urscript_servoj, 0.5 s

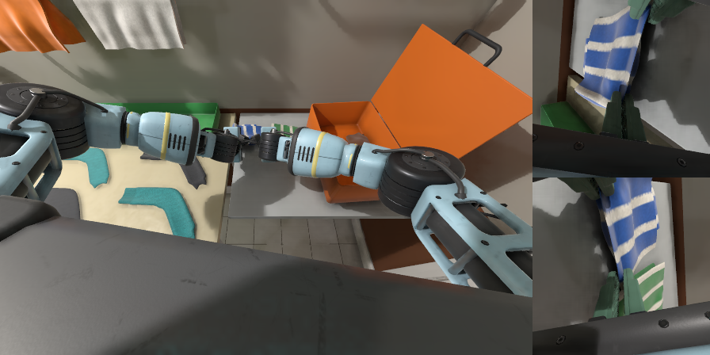R joints 99 -1 -102 65 31 -53 -9, 650 88 804, 70 19 -69, 68 13 72, 8. L joints 111 33 -118 97 26 -57 16, 633 188 805, 73 5 -69, -68 -12 -73, 3. Torso joints 413. Base. Head 9 57. Camera 179 11 1306, 53 9 -84, 16 -99 0
servoj([1.7323, -0.0200, -1.7816, 1.1431, 0.5454, -0.9234, -0.1535]) # right
rq_move(236) # right
servoj([1.9345, 0.5704, -2.0612, 1.6863, 0.4512, -0.9990, 0.2843]) # left
rq_move(248) # left
set_torso([0.413])
set_base([0.000, 0.000, 0.0000])
set_head([0.1618, 1.0010])

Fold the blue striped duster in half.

servoj([1.7309, -0.0157, -1.7819, 1.1563, 0.5427, -0.9321, -0.1491]) # right
rq_move(244) # right
servoj([1.9364, 0.5731, -2.0600, 1.6927, 0.4619, -1.0001, 0.2791]) # left
rq_move(213) # left
set_base([0.000, 0.000, -0.0001])
set_head([0.1612, 0.9999])
